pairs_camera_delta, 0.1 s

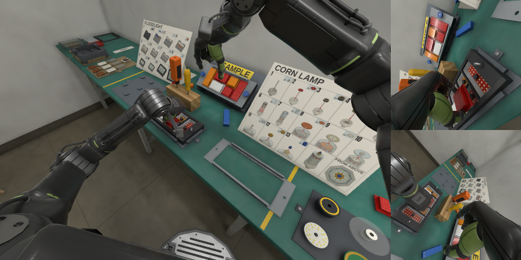R 45 -184 455, 16 53 84, -69 -55 47, 45, tips 15 6 125, 15 88 126, 6 43 74, -10 40 66, -21 39 59. L -103 -52 626, -40 31 86, -70 50 -50, 25, tips 14 -18 124, 15 -72 125, 6 -45 63, -10 -43 56, -22 -41 51. Base. Head 12 48. Camera 508, 0 -67 -75

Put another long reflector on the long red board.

R: position x=+52 y=+14 z=-11 rotation rx=-0.1 ry=+0.7 rz=+0.0 grip=-1 thumb thumb_x=+0 thumb_y=+0 thumb_z=+0 index index_x=+0 index_y=+0 index_z=+0 middle middle_x=+0 middle_y=+0 middle_z=+0 ring ring_x=+0 ring_y=+0 ring_z=+0 little little_x=+0 little_y=+0 little_z=-1 | L: position x=+0 y=+0 z=+0 rotation rx=+0.0 ry=+0.1 rz=+0.2 grip=-15 thumb thumb_x=+3 thumb_y=-18 thumb_z=-3 index index_x=+2 index_y=+18 index_z=-4 middle middle_x=+0 middle_y=+0 middle_z=+0 ring ring_x=+0 ring_y=+0 ring_z=+0 little little_x=+1 little_y=+1 little_z=+1 | base forward=+0 left=+0 turn_left=+0.0
